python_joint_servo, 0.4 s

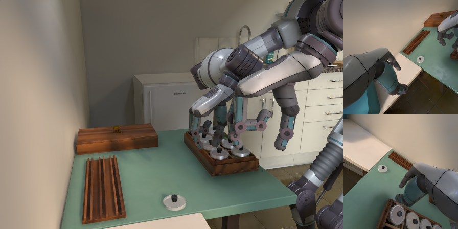R joints 88 16 -76 110 28 -99 80, 653 141 892, -1 0 -100, 100 0 -1, 13, tips 21 35 153, 23 81 155, 9 54 92. L joints 59 76 -27 115 74 -64 12, 662 419 1003, 0 0 -100, -94 34 0, 36, tips 21 -19 153, 21 -97 155, 9 -55 92. Torso joints 442. Base. Camera 940 857 1196, -23 -93 -28, -97 25 -1
right.servo_j([1.535, 0.283, -1.326, 1.919, 0.489, -1.732, 1.392])
right.gripper.move(0.013)
right.move_thumb(0.021, 0.035, 0.153)
right.move_index(0.023, 0.081, 0.155)
right.move_middle(0.009, 0.054, 0.092)
left.servo_j([1.037, 1.330, -0.476, 2.003, 1.299, -1.114, 0.208])
left.gripper.move(0.036)
left.move_thumb(0.021, -0.019, 0.153)
left.move_index(0.021, -0.097, 0.155)
left.move_middle(0.009, -0.055, 0.092)
torso.move(0.442)
base.move(0.000, 0.000, 0.000)

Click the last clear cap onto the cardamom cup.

right.servo_j([1.586, 0.134, -1.321, 1.627, 0.488, -1.609, 1.320])
right.move_thumb(0.021, 0.034, 0.153)
left.servo_j([1.033, 1.331, -0.477, 2.002, 1.300, -1.109, 0.208])
left.move_index(0.021, -0.097, 0.154)
torso.move(0.443)
